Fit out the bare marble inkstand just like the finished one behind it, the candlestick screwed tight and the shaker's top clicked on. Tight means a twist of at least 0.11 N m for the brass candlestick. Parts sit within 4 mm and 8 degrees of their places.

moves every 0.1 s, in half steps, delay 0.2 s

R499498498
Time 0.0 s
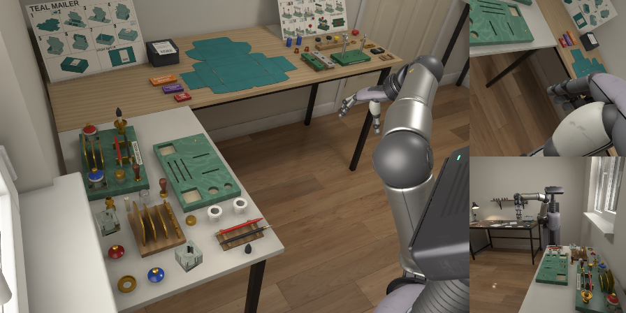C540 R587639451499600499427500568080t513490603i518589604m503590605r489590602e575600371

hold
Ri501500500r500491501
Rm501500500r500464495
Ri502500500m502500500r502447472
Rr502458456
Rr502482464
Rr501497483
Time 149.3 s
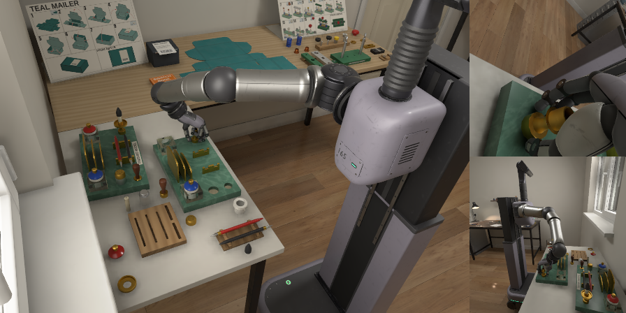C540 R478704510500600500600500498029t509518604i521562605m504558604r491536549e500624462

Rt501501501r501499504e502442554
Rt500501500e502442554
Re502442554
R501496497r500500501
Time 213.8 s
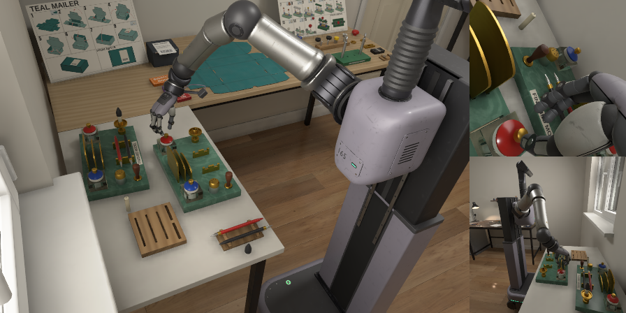C540 R454684490500600500432500426024t513521605i520557606m505557605r492534555e511589479

R463512373t500499500i500501500m500502500e490506440
R465512373e489512436
R464512371m500501500
R465512373
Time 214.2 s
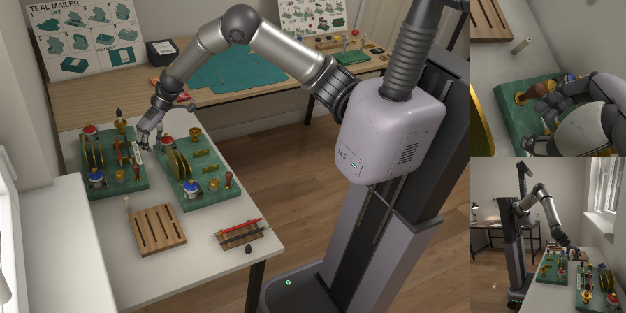C540 R448686470500600500432500426025t513520605i520558606m505559605r492534555e509589468

R463512373
R463512373
R469518386
R476528409
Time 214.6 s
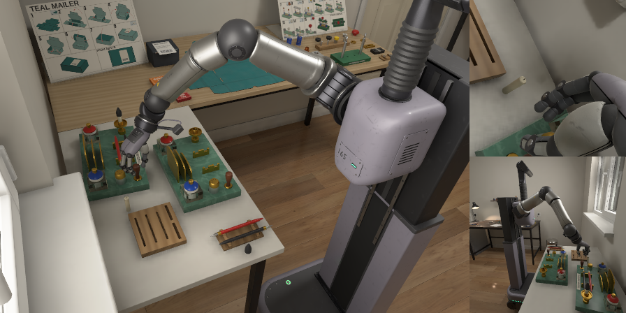C540 R441688447500600500432500426026t513520605i520558606m505559605r492534555e507594455

R486530441
R493520471
hold
hold
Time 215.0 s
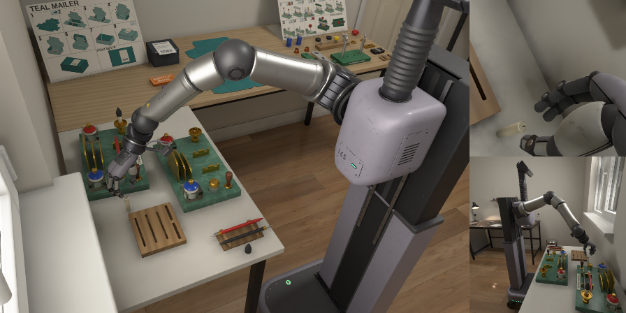C540 R437693435500600500432500426026t513520605i520558606m505559605r492534555e506600448

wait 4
R503496501
hold
hold
hold
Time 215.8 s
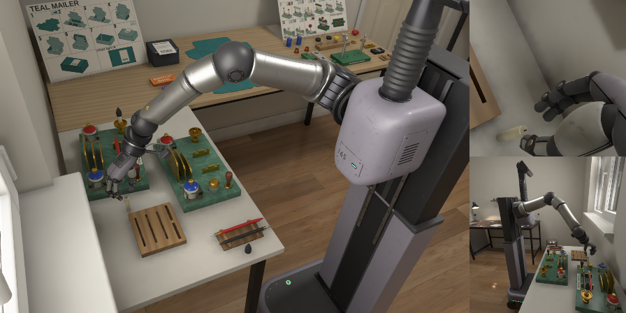C540 R437693435500600500432500426026t513520605i520558606m505559605r492534555e506600448

R502516499
R500536500t500506500i500494500m500496500
R500546500t500507500m500495500
R500542500i500493500m500495500
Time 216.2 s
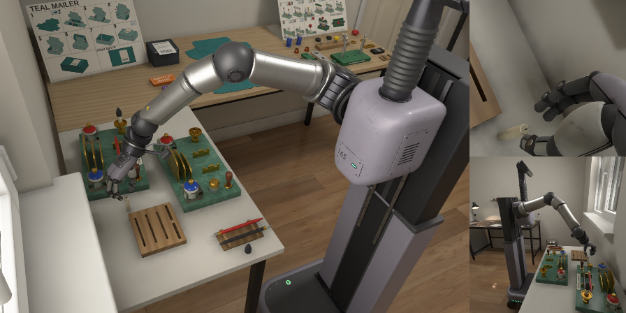C540 R437696435500600500432500426023t513521605i520557606m505558605r492534555e505603448

R502526499t500506500i500493500m500495500
Rt500506500i500493500m500495500
Rt500506500i500493500m500495500
R504498499t500501499i499498499m500495500
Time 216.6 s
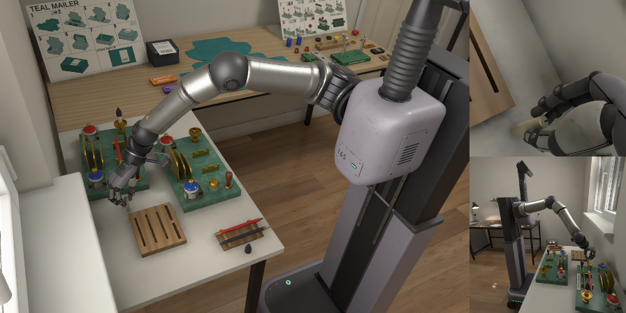C540 R436702435500600500432500426009t513529605i520549606m505551605r492534555e504607449

Rm500495500
Rt501502499i499498499m500499500
Rt501509498i499493499m500500499r500500499
R502494499r500500498
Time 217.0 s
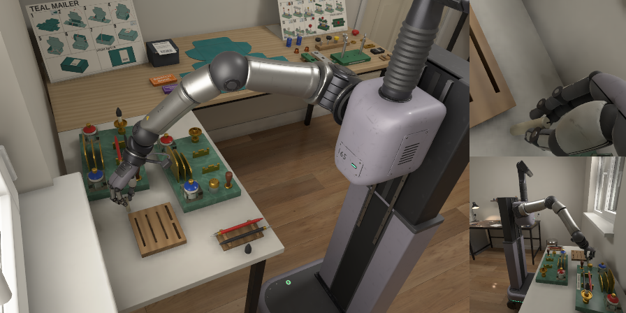C540 R437702435500600500432500426006t512528605i520548606m505547606r492534555e504607449

R502478499500498500500m500499499r500500497
R502454499500494500500i499494498m500497499e507470502
R502420499500482500500r500500498e514452504
R502392499500470500500
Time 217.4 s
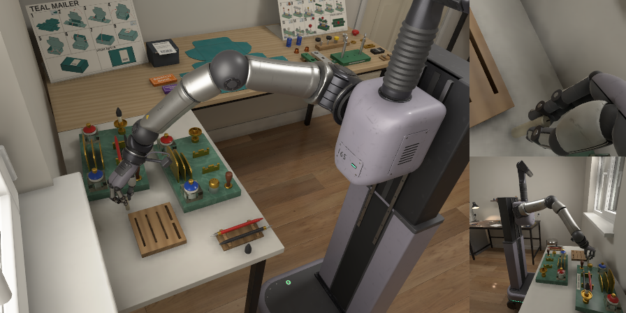C540 R437699435500600500433500425004t511530605i521546607m505548605r492534553e504605449

R506378505500462500500
R510378512500458500500
R521400533500456500500r500501499
R534428556500456500500t502508498
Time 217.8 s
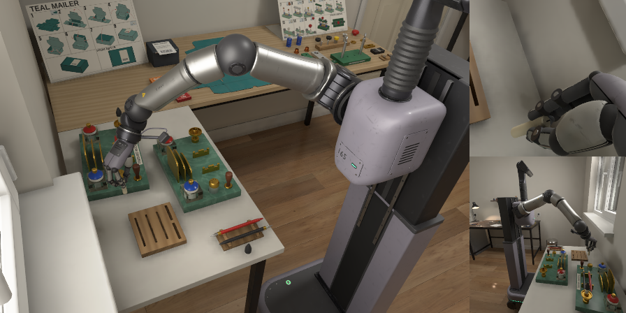C540 R437676436500600500453500412004t511530605i521546606m505548605r492534551e508595450

R549462583500456500500m500497498r500501499
R558486601499456498500r500500499e503480564
R563502610501458497500e502486568
R564508614502458499500
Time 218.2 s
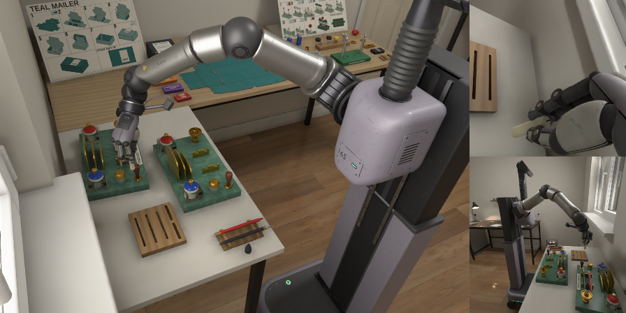C540 R445670449500600500476500403004t511530605i521546606m505548605r492535550e509589458

R566510613500458500500
R566508612500458500500
R566510613500458500500
R564510614502460499500
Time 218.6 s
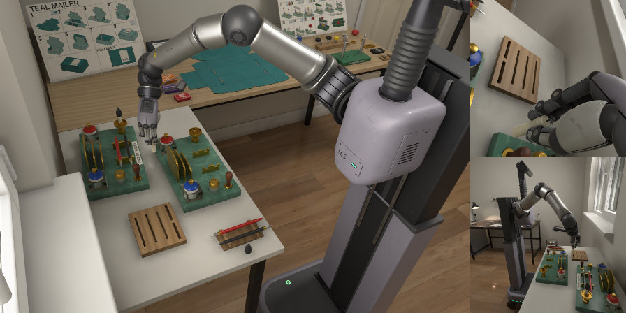C540 R456672470500600500502500400004t511530605i521546606m505548605r492535550e510588469

R564508614502460499500
R564508612502458499500t503508498i498494498e505514557
R566510612500458500500e501520550
R563512608499458498500e497528537
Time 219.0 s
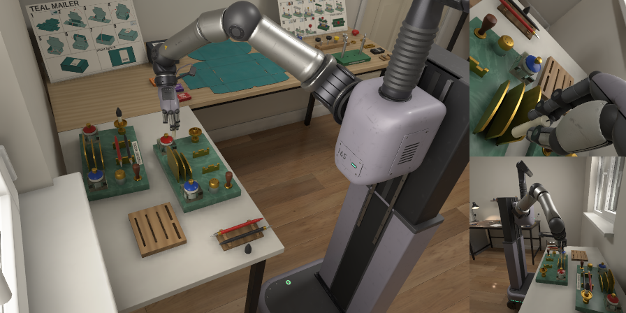C540 R468674490500600500528500404004t512530605i521546606m505548605r492535550e511589479

R553522590501462497500e486538515
R539530565502468499500e483540507
R524526537502478499500e489530504
Re495516504
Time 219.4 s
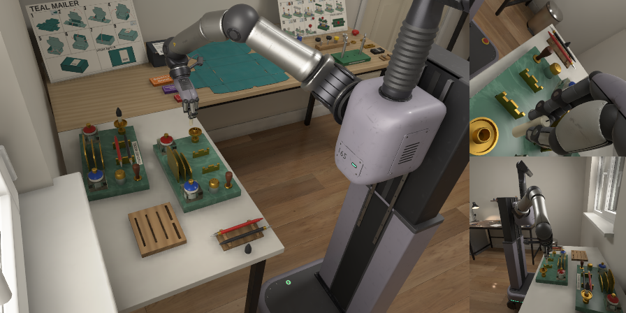C540 R477677507500600500550500413004t512530605i521546606m505548605r492535550e509595484

hold
hold
hold
R499498498
R499500498
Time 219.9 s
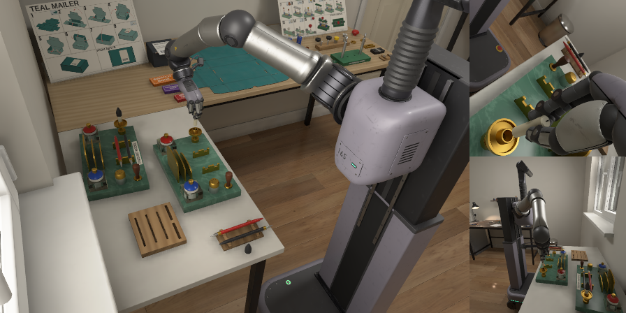C540 R479679509500600500554500416004t512530605i521546606m505548605r492535550e508597484

R500510500
R501520502499500498500
R501522502
R501516502
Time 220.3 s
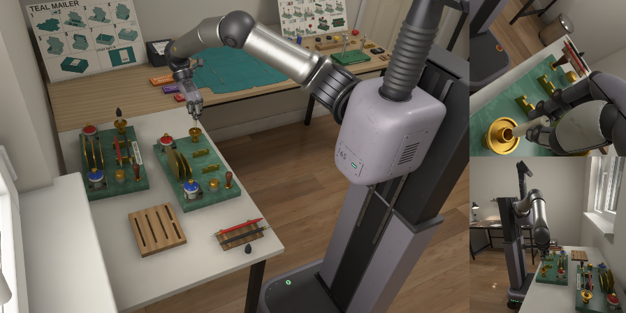C540 R479681510501600500554500416004t512530605i521546606m505548605r492535550e508598484

R502512499
R502514499
R501520497m500498500
R502524499
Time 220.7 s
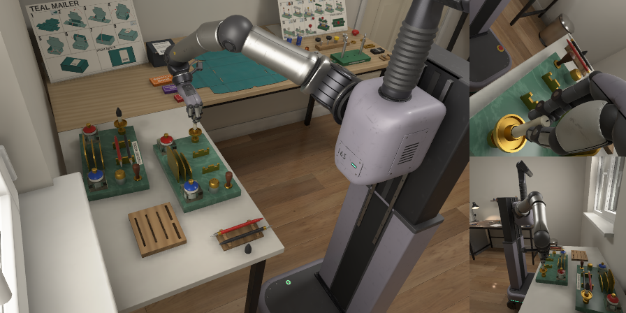C540 R479684510501600500554499416004t512530605i521546606m505548605r492535550e507601485

R502518499
hold
hold
hold
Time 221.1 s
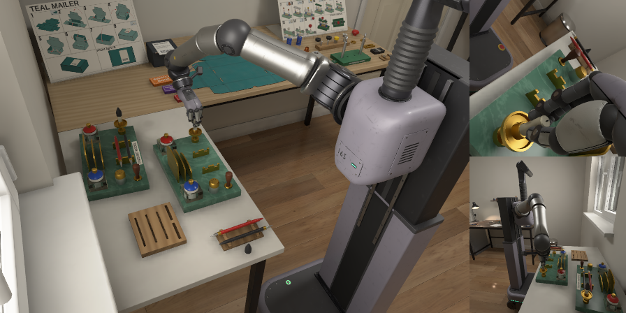C540 R478687510501600500554499416004t512530605i521546606m505548605r492535550e507603486

Rt502504499i499497499m500499499
Rt501500500i500499500m500499500
Rt500498500i500501500m500502500
Rt500497500i500503500m500503500
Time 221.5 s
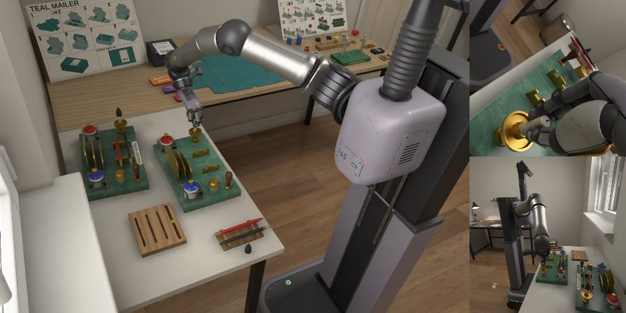C540 R478687510501600500554499416005t512529605i521547607m505548605r492535550e507603486

Rt500496500i500507501m500504500
R501498497t500493499i500512499m500508500r500500501
Rt501495500i499510499m500506500r500499503
Rt501497500i500508499r500499504
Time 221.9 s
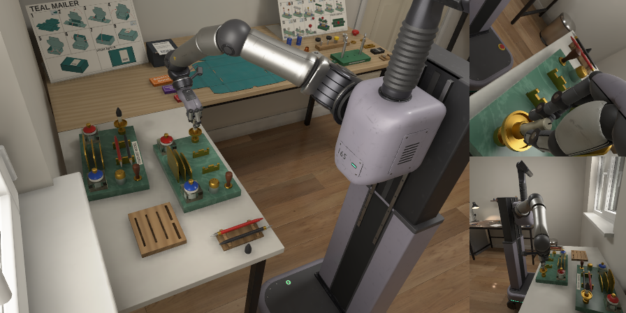C540 R478688510501600500554499416015t512525605i520551608m505553605r492535550e507603486

Ri500503499r500499504
Ri500500499
hold
hold
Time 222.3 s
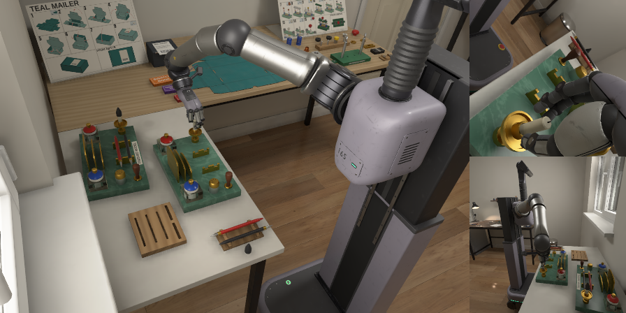C540 R478688510501600500554499416022t513522605i520556605m505557605r492533555e507603486

Rt500501499
hold
R502480499
R502452499500498500500
R511440480500492500500
R525456444500480500500
R538482413500472500500e501452410
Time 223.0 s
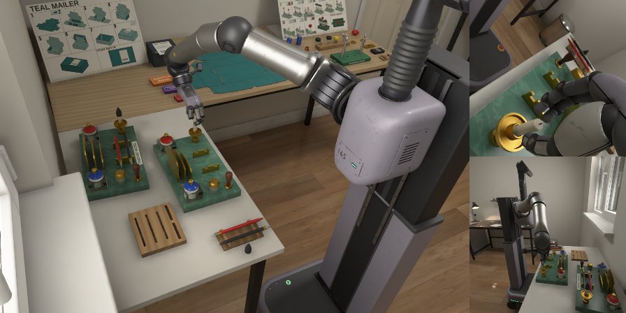C540 R479682509501600500555499417021t513523604i520556605m505557605r492533555e507599484

R544504392500470500500e501460401
R547514387500470500500
R548518385500470500500
R551518386500470500500
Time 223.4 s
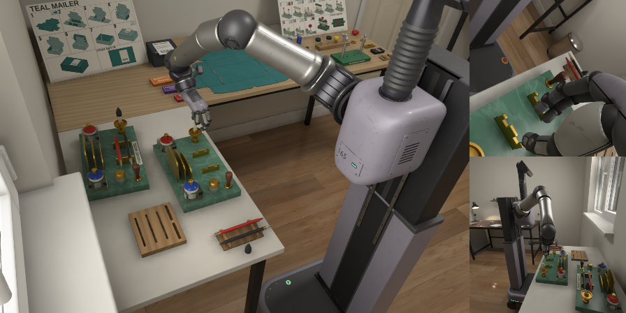C540 R485681492501600500569500427021t513523604i520556605m505557605r492533555e508591467

R551518386500470500500
R551518386500470500500e527478425
R549518387500470500500
R549516387498470501500
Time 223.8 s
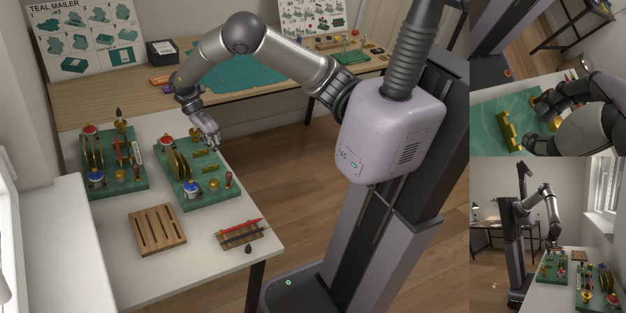C540 R494684471500600500581500442021t513523604i520556605m505557605r492534555e512586452

R548516385498470501500
R550518384499470498500
R550518384499470498500e536498432
R549518387500470500500t500495500i500505500m500505500e535498443
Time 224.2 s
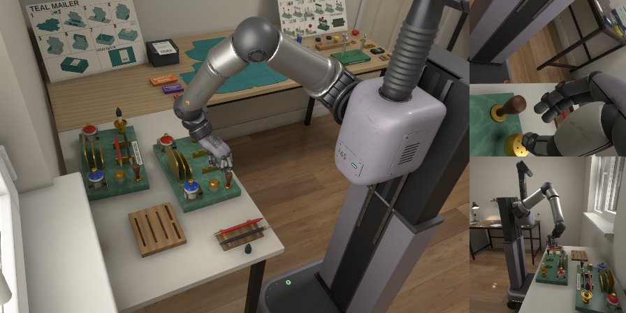C540 R502688451500600500591500458021t513523604i520556605m505557605r492534555e518584438

R549518387498470501500e537500445
R549518387498470501500e533504452
R548518385498470501500i500501500e526506463
R548518385500470500500e518506471
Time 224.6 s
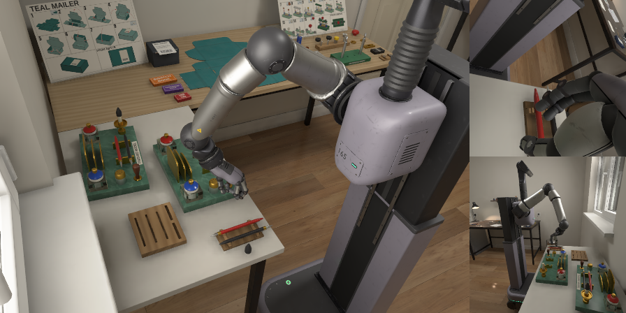C540 R511691430500600500597500476030t513518604i520561605m506561605r492534555e524585427

R549518387500470500500e513512475
R544524399498472501500e507522475
R534534420498474501500e503534470
R522534449498480501500
